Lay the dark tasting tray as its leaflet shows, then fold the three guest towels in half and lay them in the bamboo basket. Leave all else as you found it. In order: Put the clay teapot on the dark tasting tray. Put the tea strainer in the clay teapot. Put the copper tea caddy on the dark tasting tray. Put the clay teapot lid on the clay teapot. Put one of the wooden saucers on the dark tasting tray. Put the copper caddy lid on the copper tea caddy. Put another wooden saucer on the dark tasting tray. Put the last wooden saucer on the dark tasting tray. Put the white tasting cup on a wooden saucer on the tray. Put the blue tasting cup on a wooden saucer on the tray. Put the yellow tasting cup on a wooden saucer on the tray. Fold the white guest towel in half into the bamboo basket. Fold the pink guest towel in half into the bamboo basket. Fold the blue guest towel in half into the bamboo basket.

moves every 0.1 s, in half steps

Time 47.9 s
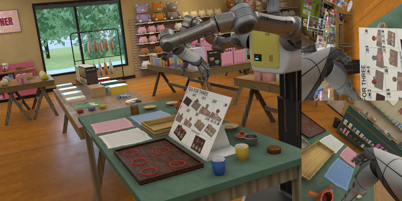C512 R540540791501600500407500463104t509490633i525612635m507613635r489613631e622536849 L544555638511583555409486539104t509510633i525388635m506387635r489387631e596495600

hold
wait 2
Rt500496499i500506498m500502499
Rt498487494i500515492m500511494r500506497
Rt498478488i500524484m500517489r500512493
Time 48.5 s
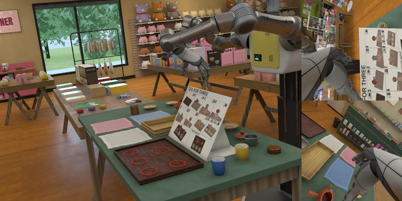C512 R540540791501600500407500463104t508482630i525621632m507619632r489616630e622536849 L544555638511583555409486539104t509510633i525388635m506387635r489387631e596494600

Rt498477485i500523482m500524482r500521486
Rt498484488i500517483m500516486r500520484
Rt499491492m500510490r500518484
Rm500506494
